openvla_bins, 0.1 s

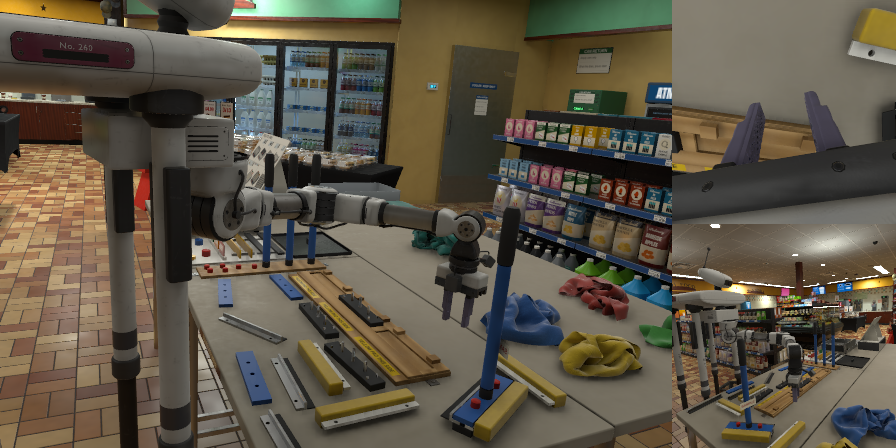R 281 221 1260, -8 97 24, 72 22 -65, 40. Base. Camera 583, 6 -97 -24

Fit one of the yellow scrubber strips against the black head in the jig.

138 130 120 129 105 122 93 128 128 128
